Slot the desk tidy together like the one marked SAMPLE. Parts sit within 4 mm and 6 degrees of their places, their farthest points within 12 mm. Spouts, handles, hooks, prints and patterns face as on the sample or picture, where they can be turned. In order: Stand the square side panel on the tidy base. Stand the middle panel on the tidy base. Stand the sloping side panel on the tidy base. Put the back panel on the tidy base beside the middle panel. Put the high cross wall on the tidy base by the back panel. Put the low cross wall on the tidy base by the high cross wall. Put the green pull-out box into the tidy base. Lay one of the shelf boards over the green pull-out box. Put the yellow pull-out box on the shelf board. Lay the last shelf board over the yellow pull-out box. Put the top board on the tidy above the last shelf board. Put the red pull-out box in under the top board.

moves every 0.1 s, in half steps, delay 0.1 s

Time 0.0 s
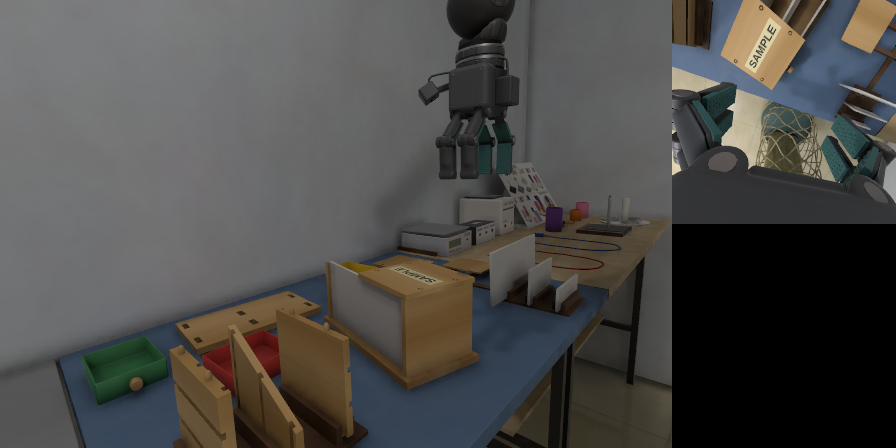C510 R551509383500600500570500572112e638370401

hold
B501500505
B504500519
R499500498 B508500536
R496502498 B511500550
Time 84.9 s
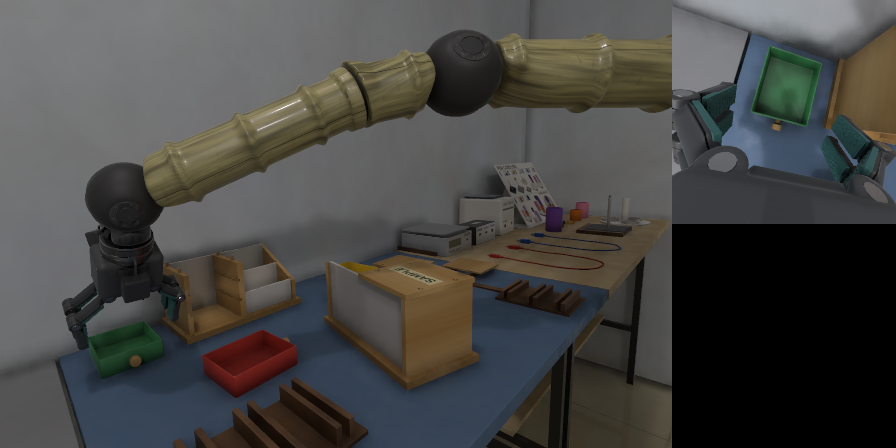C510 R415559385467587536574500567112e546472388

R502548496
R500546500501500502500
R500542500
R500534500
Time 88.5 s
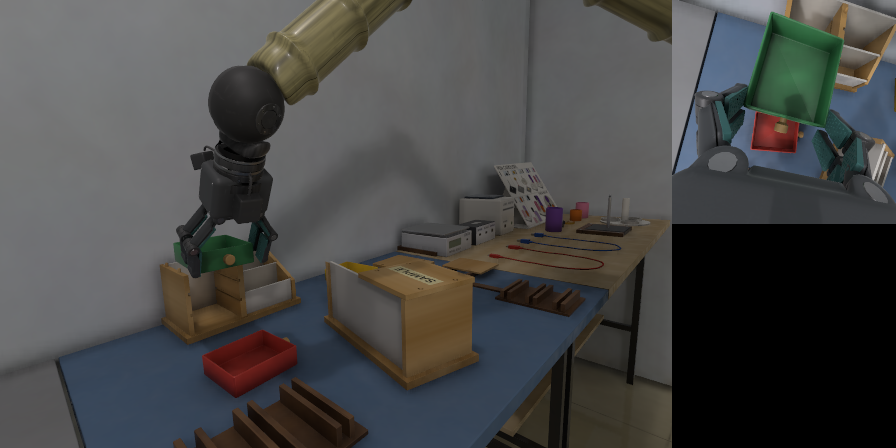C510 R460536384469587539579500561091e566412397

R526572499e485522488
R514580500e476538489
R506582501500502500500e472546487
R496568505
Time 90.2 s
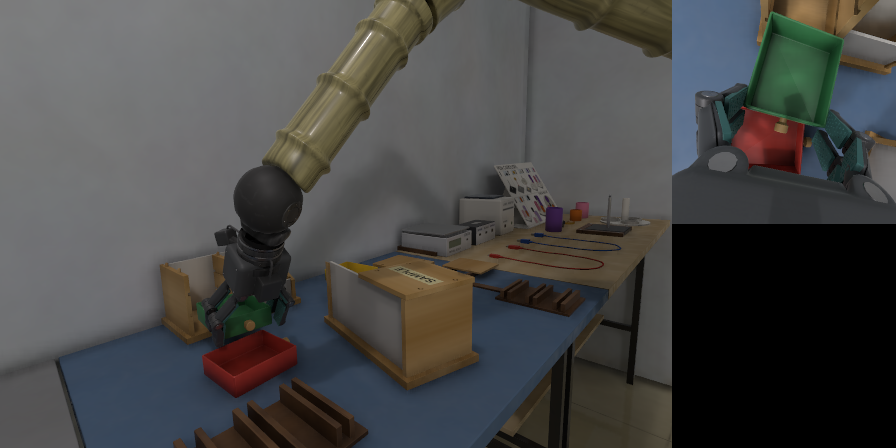C510 R460562388470587539580500560091e558427395

R493502507
R493500507
R492498506
R489498502
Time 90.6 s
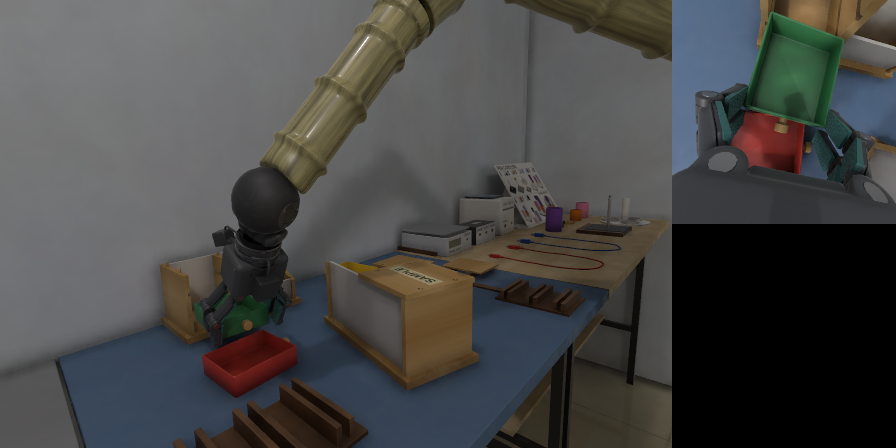C510 R459562390470587539579500561091e557429397

R489498502e496510512
R492500506e497510514
R493500507500498500500e498506508
R496498505e501502504
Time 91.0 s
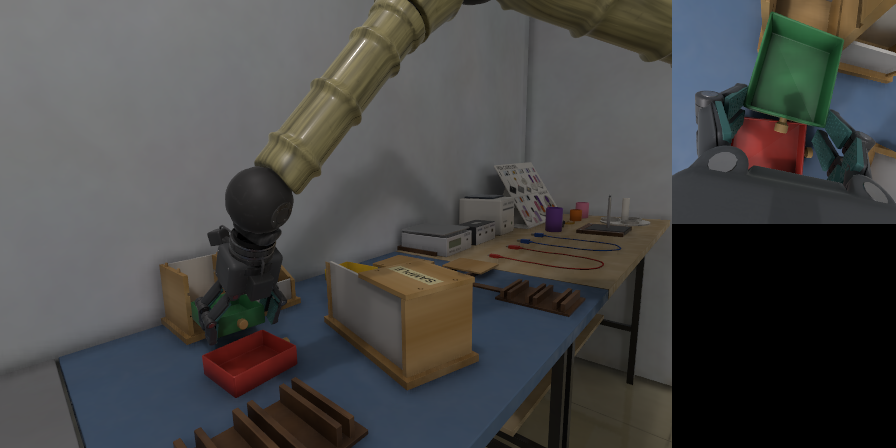C510 R457562391470587539579500561091e557430399

Re501498502
hold
R498500501
hold
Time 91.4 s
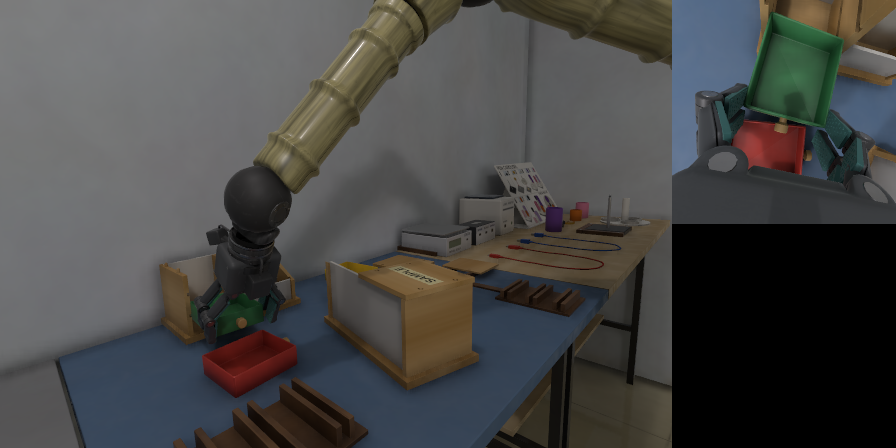C510 R456562391470587539579500561091e557430399

R498500508500494500500
R494498521500490500500
R488498532500488500500
R481500537500490500500
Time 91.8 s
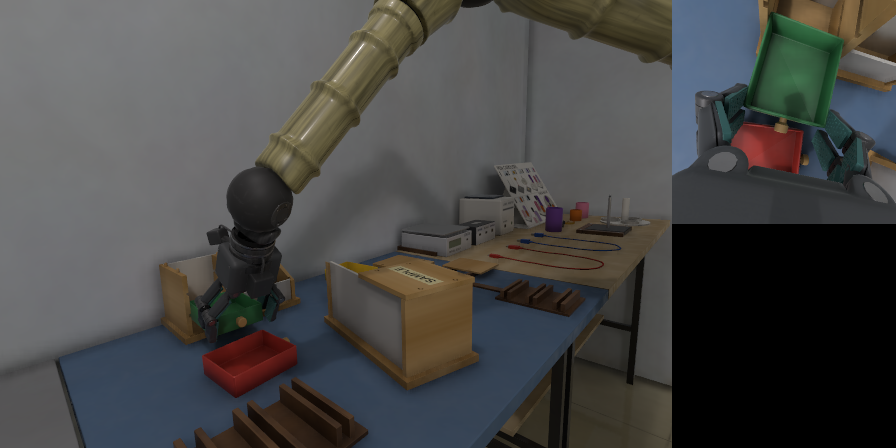C510 R456562394469587538577500564091e557430401

R473500539500494500500
R467500541500496500500
R470508534
R475520527
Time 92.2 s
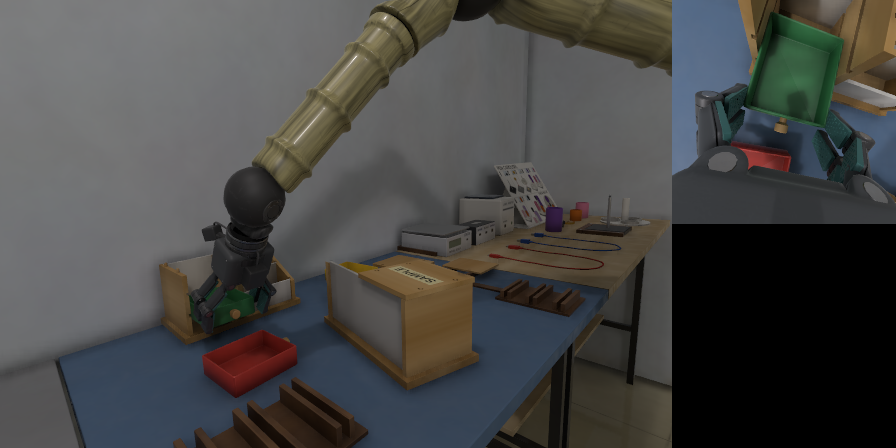C510 R449562403467587535573500569091e556435408

R483528518e488536511
R489530512
R496524505
R498510501500500500520
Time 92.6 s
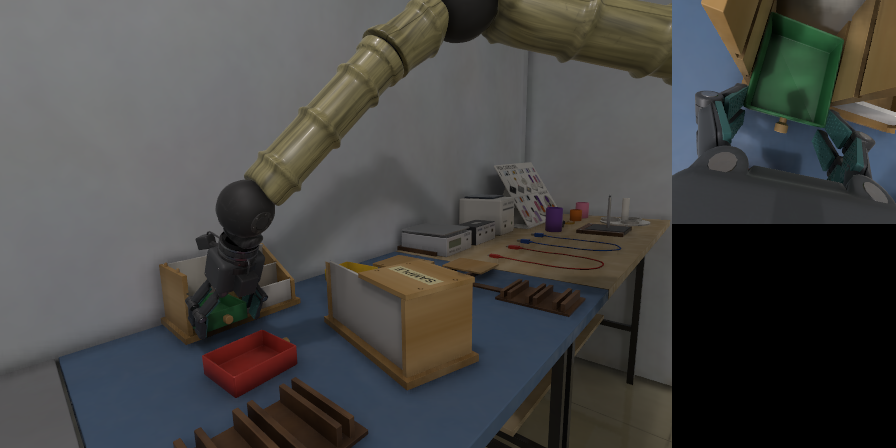C510 R446568407467587536573500569091e554441410

R502500499
hold
hold
hold
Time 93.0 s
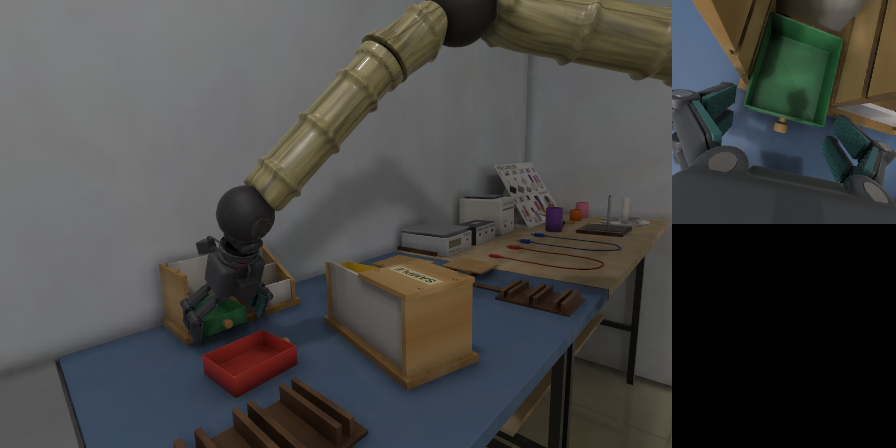C510 R446569407467587536573500569111e554442410

hold
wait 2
R514492486
R525484473
R525468473
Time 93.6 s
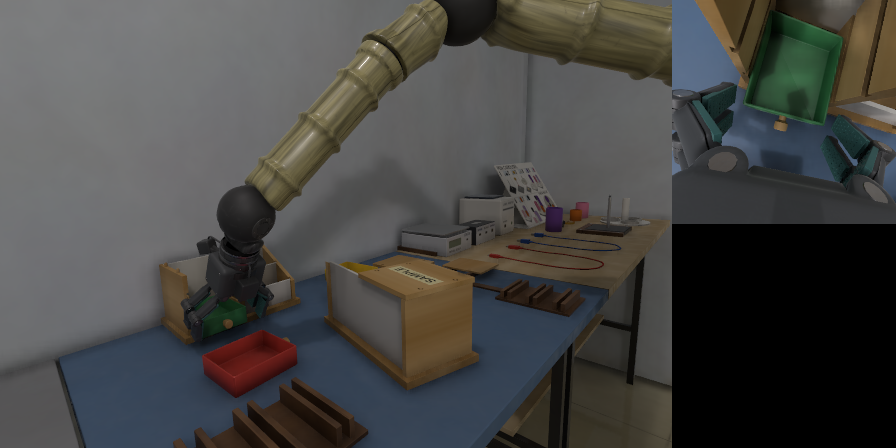C510 R448568405467587535573500569111e555438408

R517452482e518456498
R509430492500500500500e523450509
R507414500e527444516
R511410505e531442518
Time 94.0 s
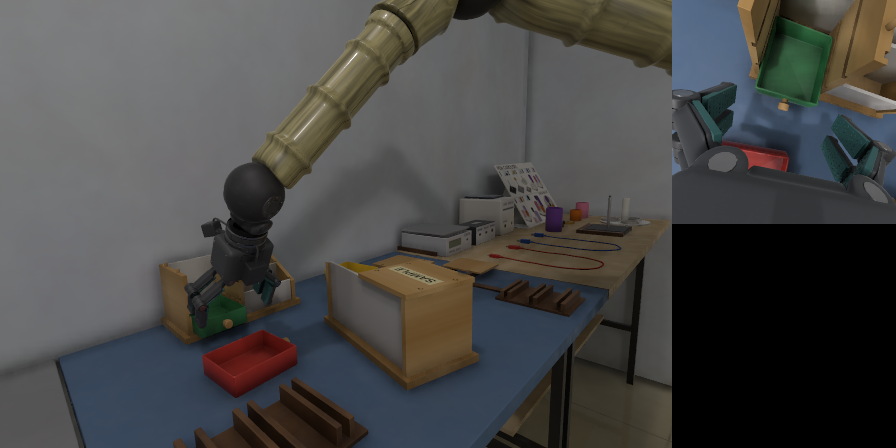C510 R451556402466587536573500569111e560427409

R520420508e533442517
R534438516e537442519
R549452523e538442520
R565468529e542442523
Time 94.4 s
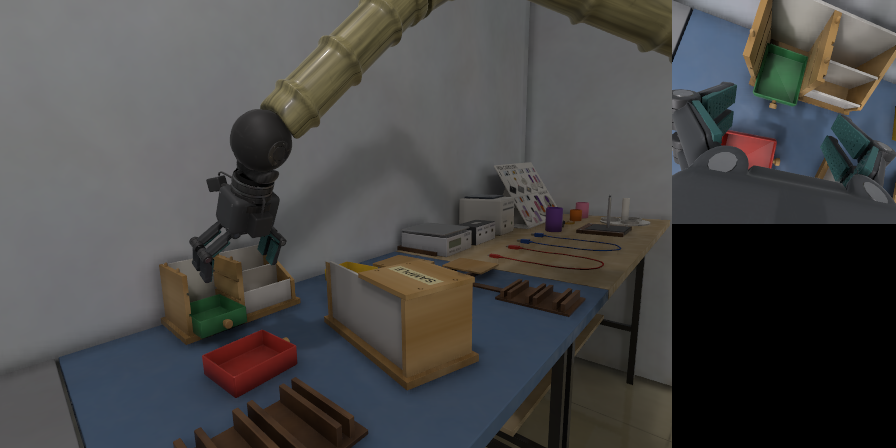C510 R457540404466587536572500569111e568414412

R578480537e546442522
R590490541e548442518
R597494544e550442517
R601498543e549446515
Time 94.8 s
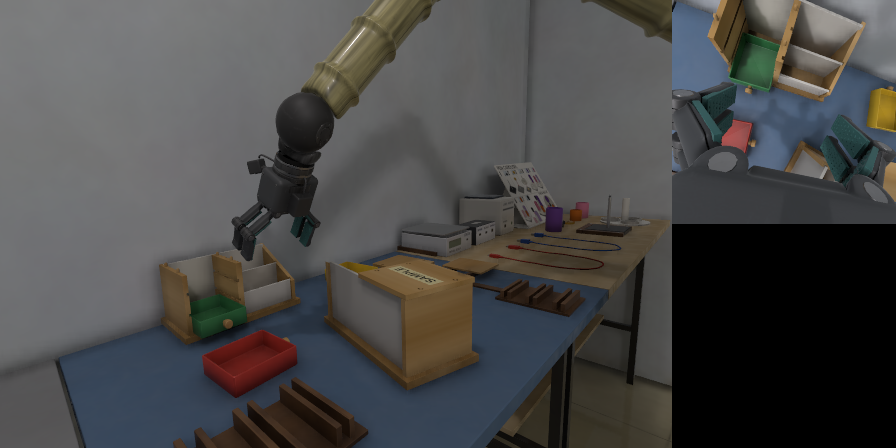C510 R472536411466587535572500569111e576404416

R602500545e550450514
R600498546e549452513
R600498546e549454508
R601498543e548458507
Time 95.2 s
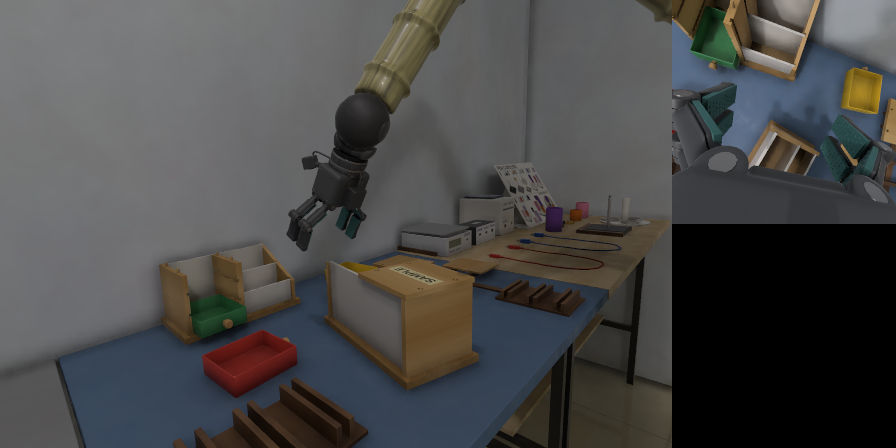C510 R497535422466587535572501569111e590389418

R601500543e549462508
R599498544499502498500e548464511
R599498544e548468518
R599498544502502499500e550472529
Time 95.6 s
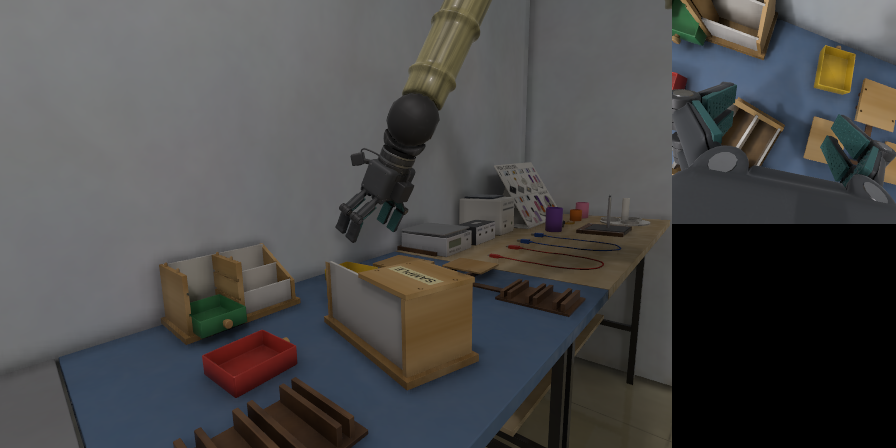C510 R519535432466587535573501569111e601380421

R597502544
R587510540
R574518535
R558534526
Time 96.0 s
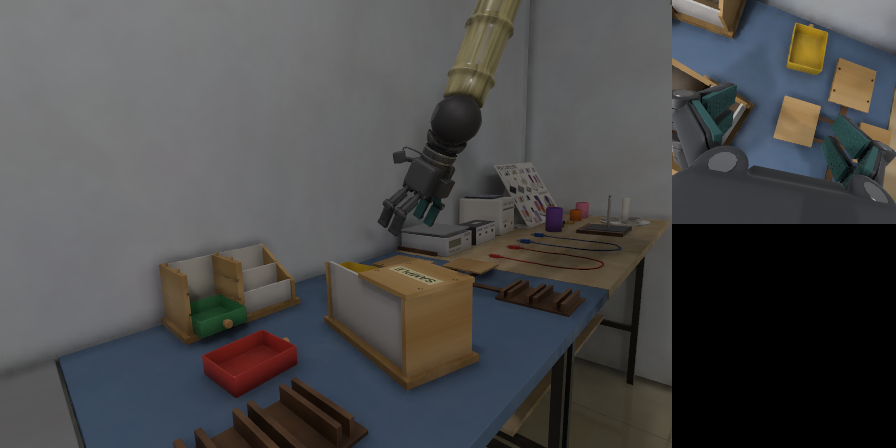C510 R537536440466587535573501568111e609378429

R544550519
R531566513
R517574508e464564565
R508566502e463558546
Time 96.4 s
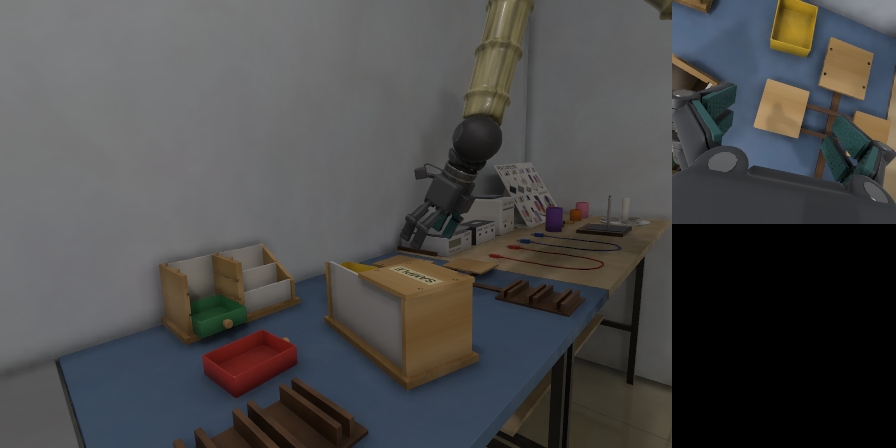C510 R548548445467587536573500568111e607389448

R503548501e471544532
R502524499
hold
hold
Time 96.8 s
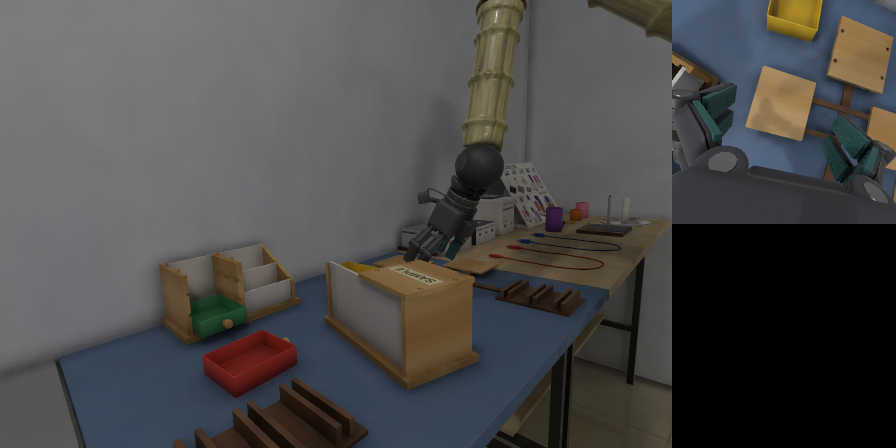C510 R549557445467587536573500568111e603395453

hold
hold
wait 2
R500516500
R499534498500502500500
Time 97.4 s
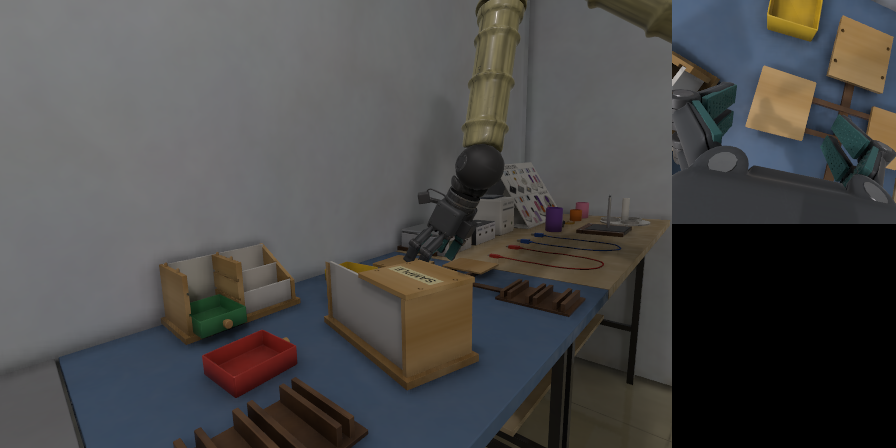C510 R549557445467587536573500568111e603395453

R499548498
R499552498e470550523
R500546500e473544518
R502534499e481534515
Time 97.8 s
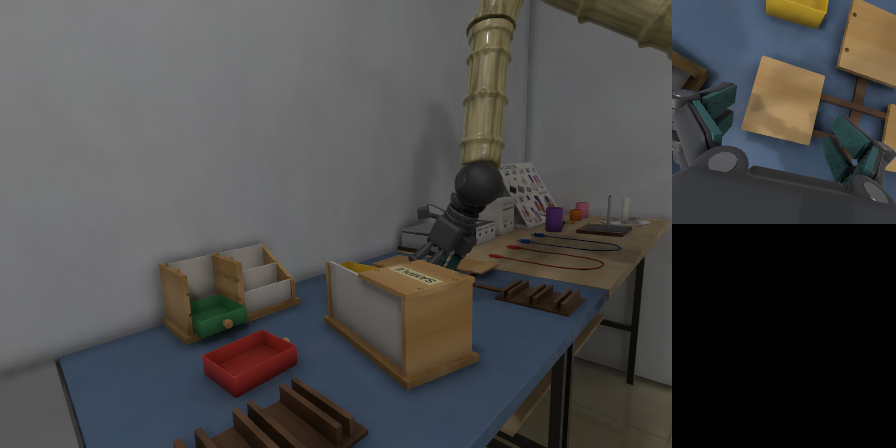C510 R549568445467587536574500567111e596407458

R501518497
hold
R500498500
R500498500500500500478
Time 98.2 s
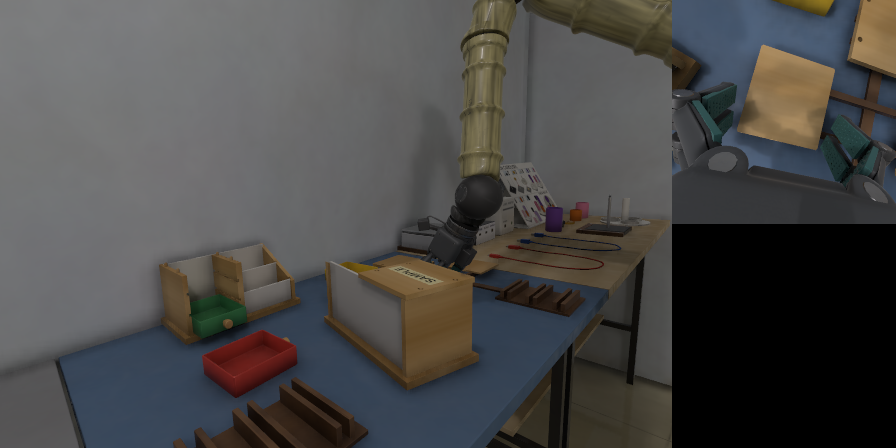C510 R549571445467587536574500568111e595409459

hold
hold
hold
hold
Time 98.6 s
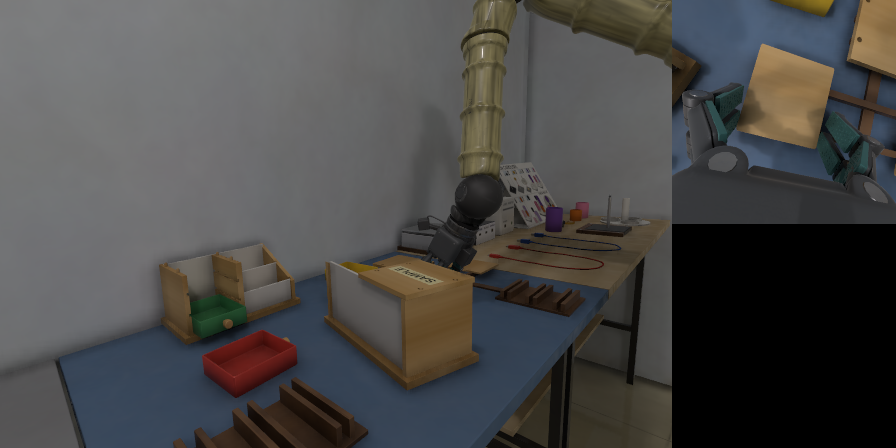C510 R549571445467587536574500568100e595409459

hold
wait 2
R500480500
R500456500
R502428499e539430464
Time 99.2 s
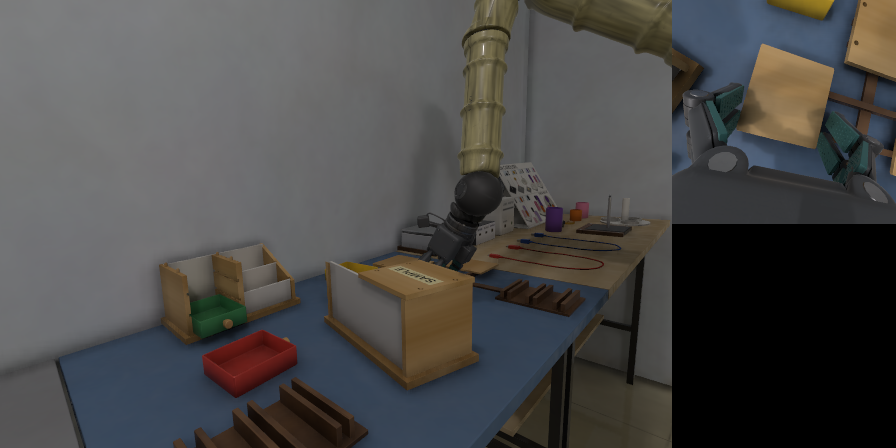C510 R549568446467587536574500567100e596408459

R501410497e548412446
R494406494e550410435
R486414490e540420427
R476428485e524434421
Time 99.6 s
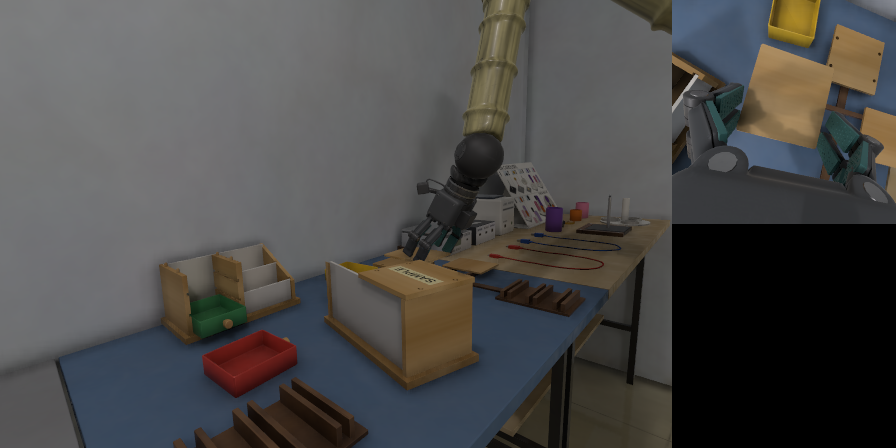C510 R548547444467587536574500568100e608386445

R464442478
R448458470
R436470461
R425482452
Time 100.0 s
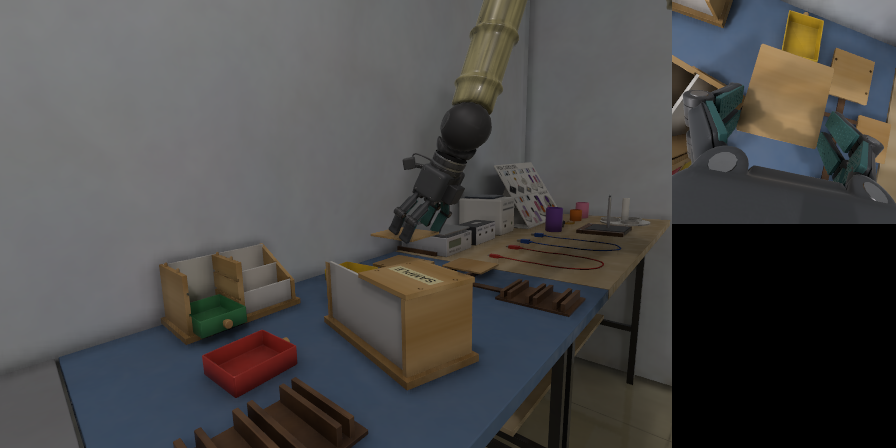C510 R539538439467587536574500567100e609379432

R413488445
R409492443
R409492443
R409492443e459526479
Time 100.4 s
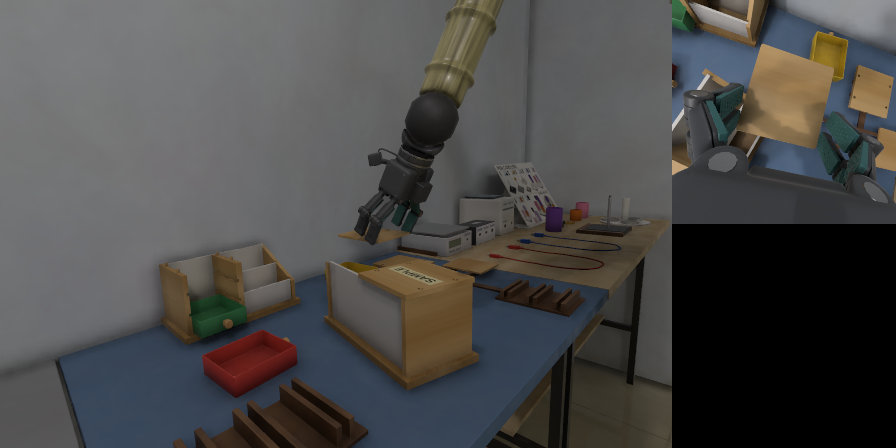C510 R520535427468587537574499567100e599381417

R409494443e460532491
R407492444e459534489
R407492444e458536487
R409492443e457538486
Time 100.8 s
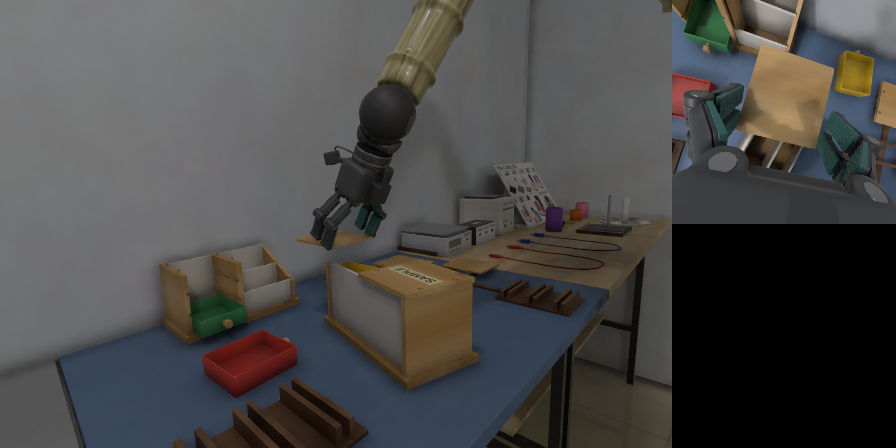C510 R499534415468587536574499567100e590387414

R409494443e456540484
R409494443e456542481
R410494445e455544480
R418500449e456546477
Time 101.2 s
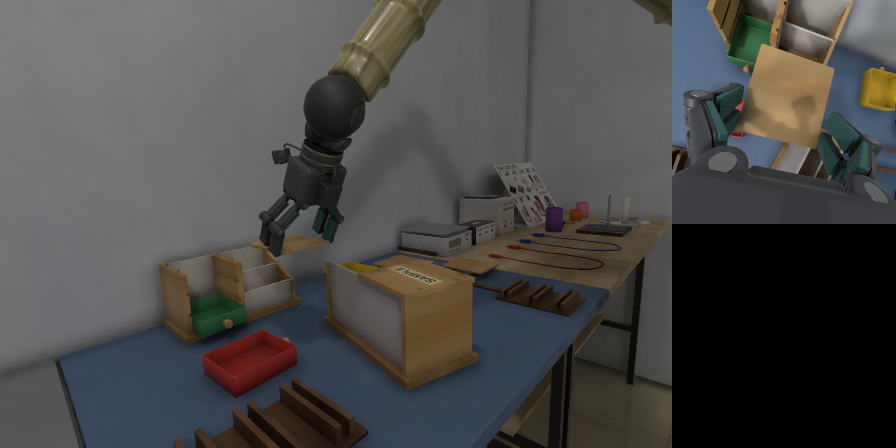C510 R477532401468587536574499567100e577399410

R428510454
R442524464
R451536470
R465554480e463550481
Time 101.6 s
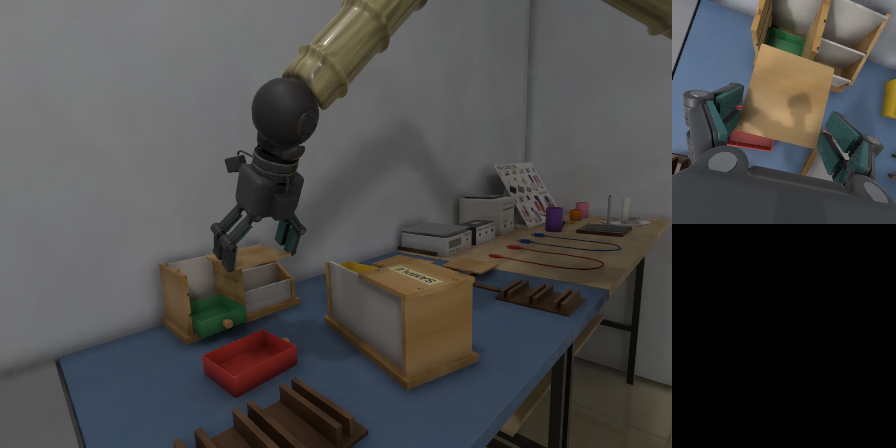C510 R463537392468587536574500567100e568410404

R479570487e466552484
R491580494e469550482
R496582498e472550483
R493568507
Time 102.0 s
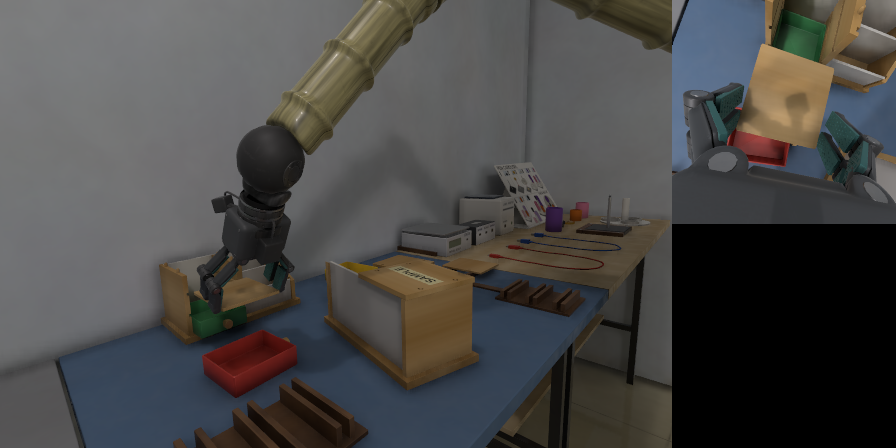C510 R460554390467587536574500567100e561422400

R490552514
R483530521
R479514523
R488506515
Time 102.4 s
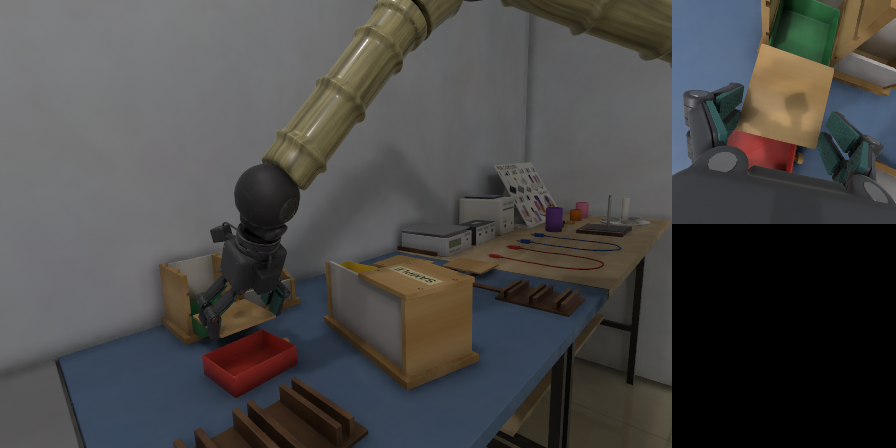C510 R456562394467587536574500567100e558429401

R496502505
R500498500
hold
hold
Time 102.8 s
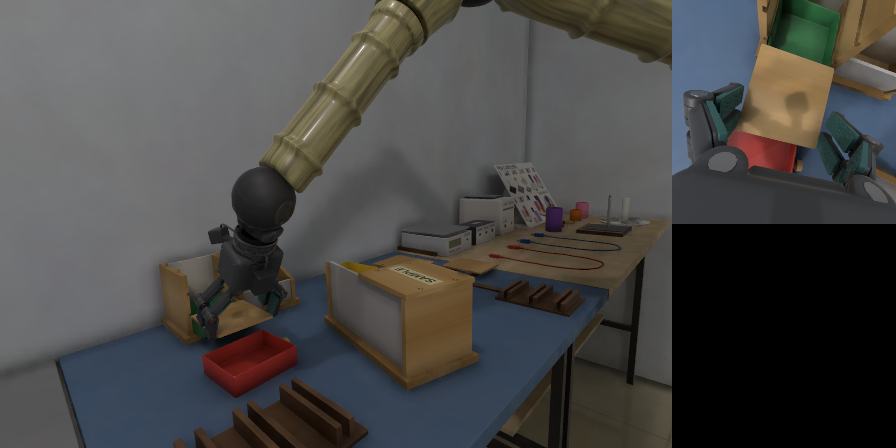C510 R456562395467587536574500568100e557429401

hold
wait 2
R501498502499498498500
R499498503
R498500504
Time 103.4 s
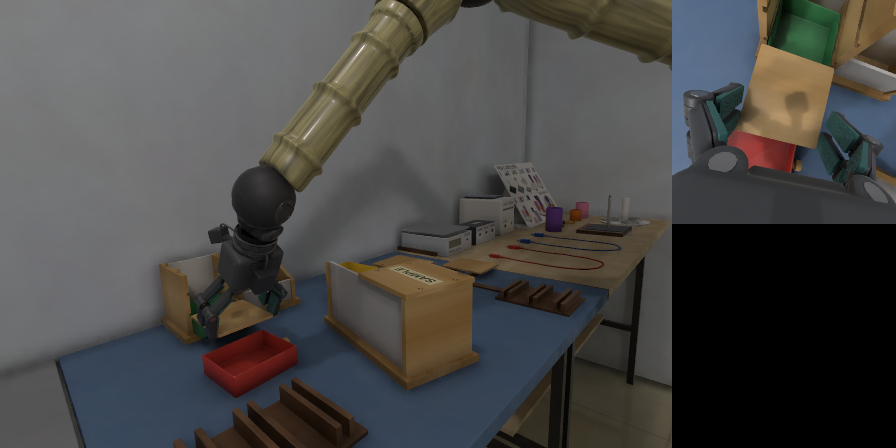C510 R456562395467588536573500568100e558429402

R496500505
R493498507
R492498510
R494500509
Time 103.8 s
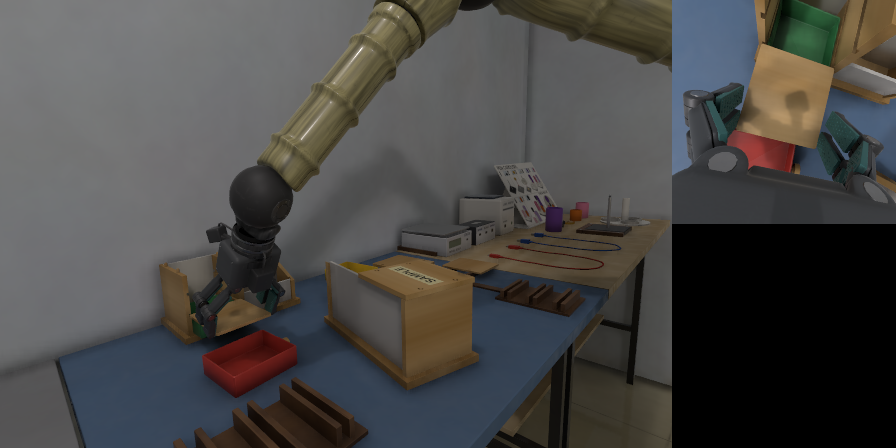C510 R454562397467588535573500568100e557430404

R493500507
R491500508e498508511
R493500507
hold
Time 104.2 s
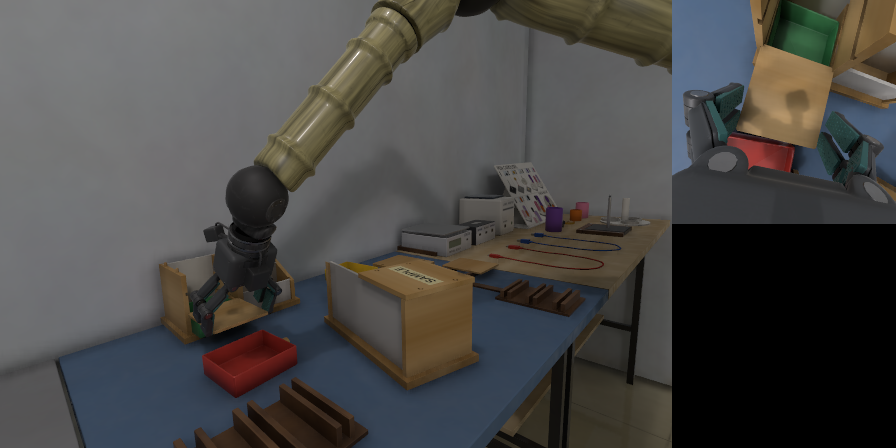C510 R453562398468588535573500568100e557432405

hold
hold
R491498511
R480498521
R472500531
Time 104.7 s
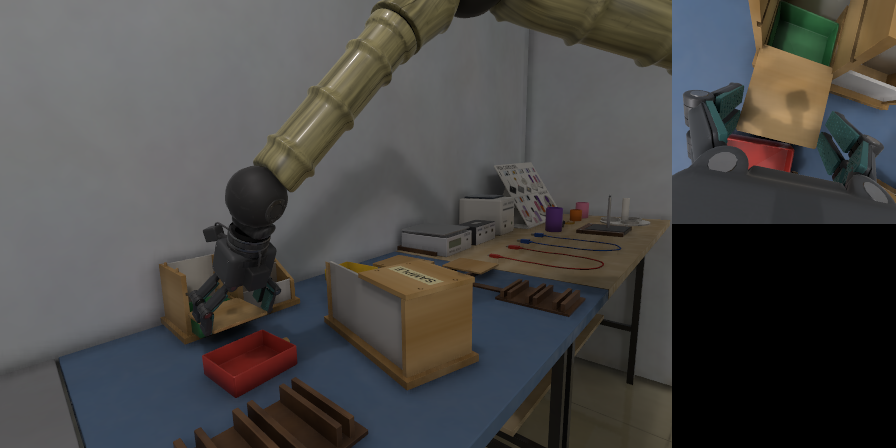C510 R451562400468588535573499568100e557433407

R468500536
R471500532
R478500524
R487500513
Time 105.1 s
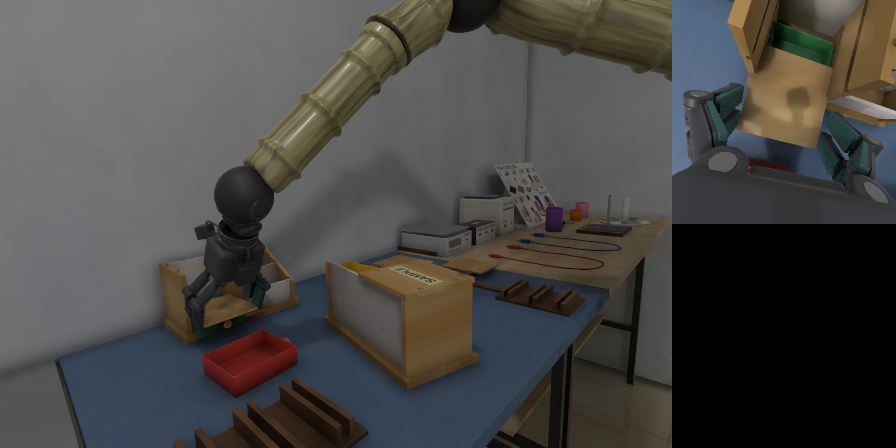C510 R446562406468588535573500568100e555438410

R494500506501500502511
hold
hold
hold
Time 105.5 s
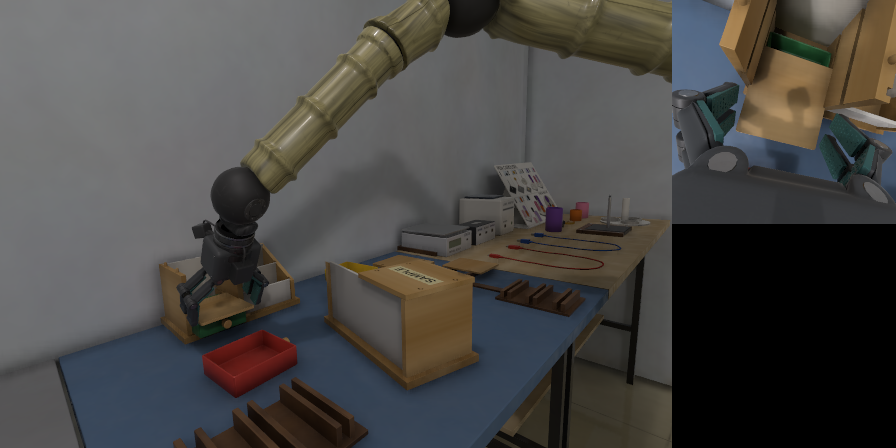C510 R444562408467588536573500568112e555438410

hold
hold
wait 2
R506500491493500493500e502510528
R514500481483502485500
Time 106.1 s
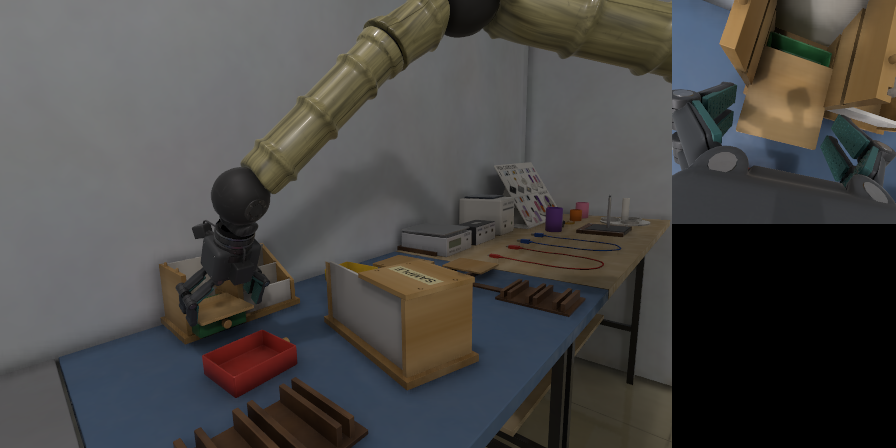C510 R445562406469589534573500568111e555439412

R525504476474502476500
R530504466467500469500
R532504462463500467500
R532502464464500468500
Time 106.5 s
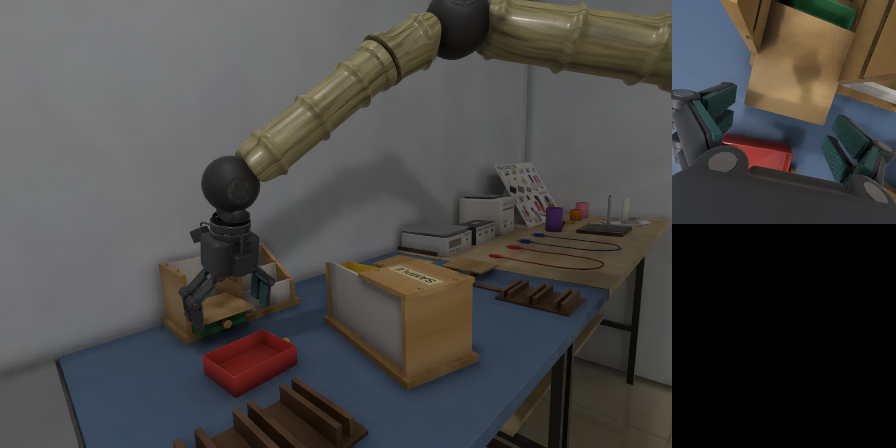C510 R451563400489599513574499568111e556446425

R525502473472500476500e502546542
R517502482480500484460
R508500490490500492460
R504500495498500497460
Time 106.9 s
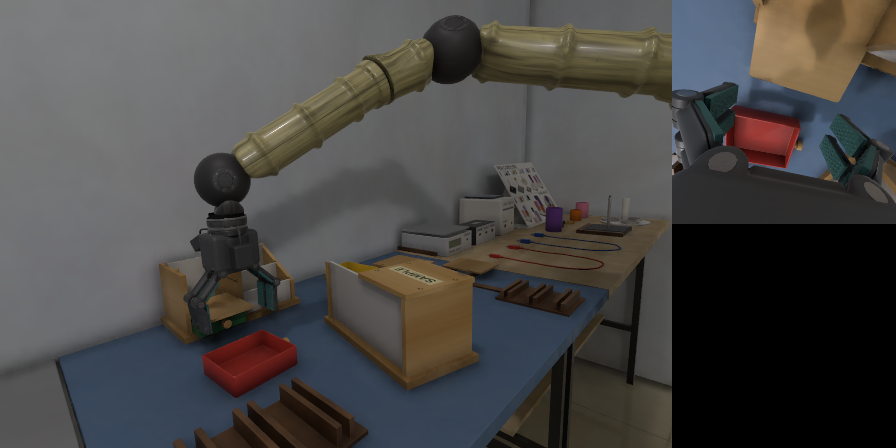C510 R455564395502600498574500568091e556453431

R500498500499502498460
R500500500500502500471
R500500500500500500500
hold
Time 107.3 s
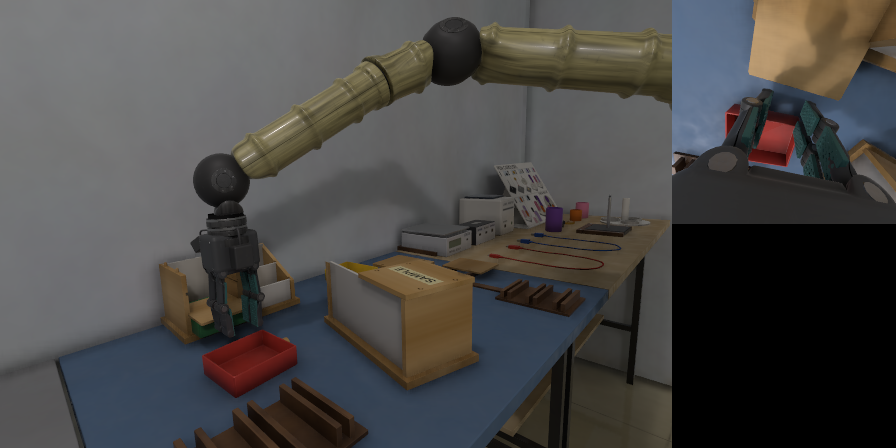C510 R455564395502600498574500567040e556453430

hold
R499500503
R491500511
R480500521
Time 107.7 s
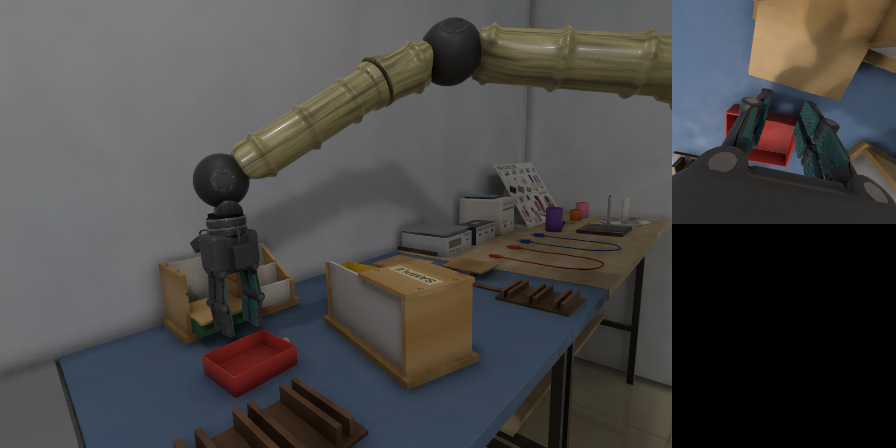C510 R454564396502600498574500567040e556454430

R475500527
R472500531
R472500533
R472500533
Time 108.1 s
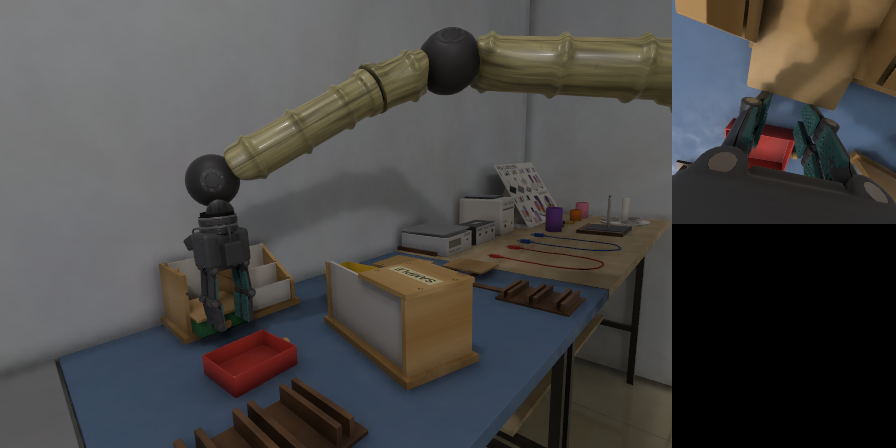C510 R449564402503600497574500567040e555458430

R474500529
R478500524e497526499
R483500518
R487500513
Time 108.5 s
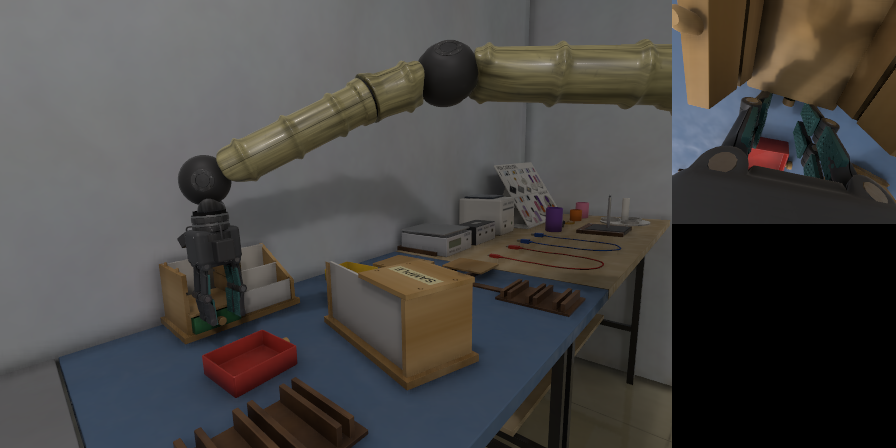C510 R444564407503600497574500567040e554464429

R493500507
hold
hold
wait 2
R497500507
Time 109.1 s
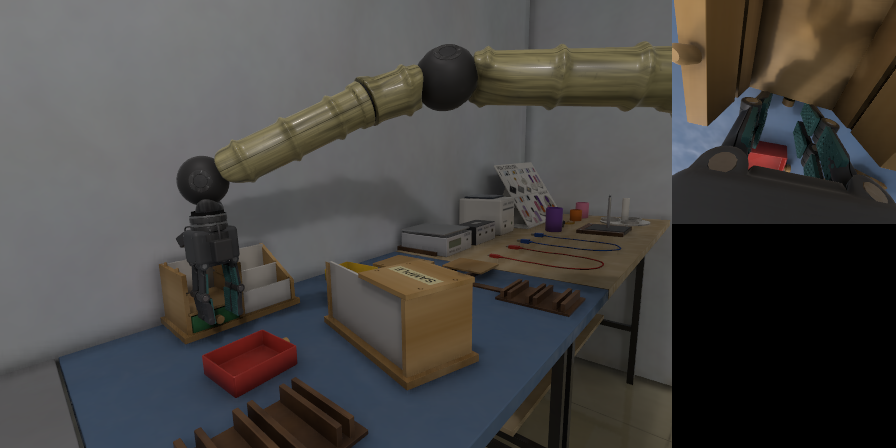C510 R443564408503600498574500567040e553465428

R497502509501500502500
R497504509
hold
hold
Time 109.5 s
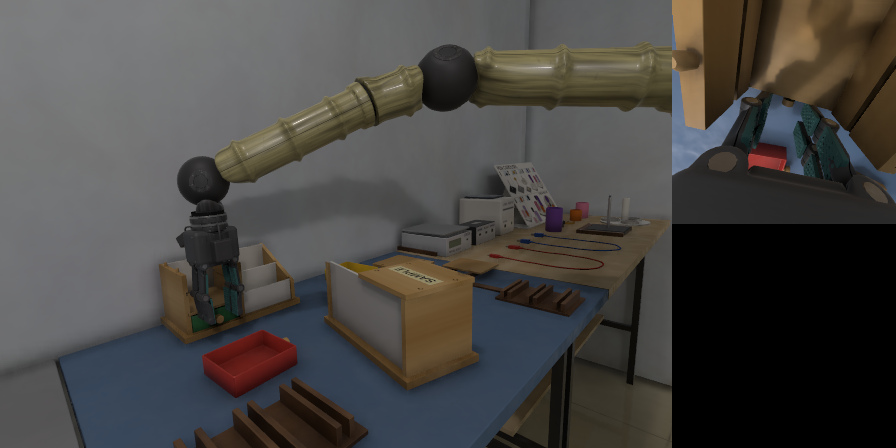C510 R443564409502600498574500567040e553466428

R499502506
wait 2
R511492491
R522482476
R527466468
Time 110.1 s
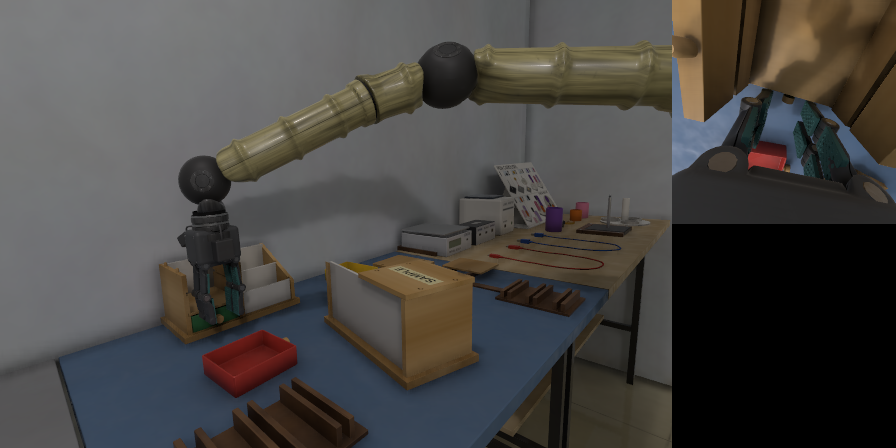C510 R445562407502600498574500567040e554461430

R523454473
R513434487
R503416498499498498500e516452506
R504408507500492500500e519452514
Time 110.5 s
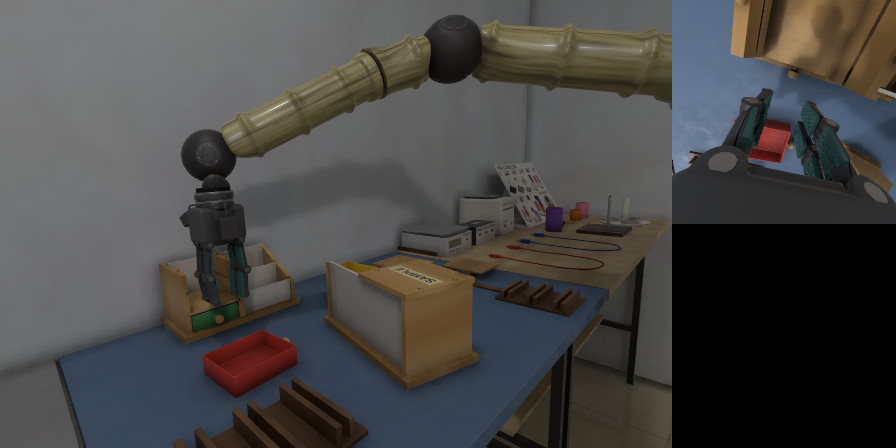C510 R448548403501600498574500568040e557450431

R511416512500486500500e521456520
R517436518501476502500
R525460527501466502540
R532482537502454503540
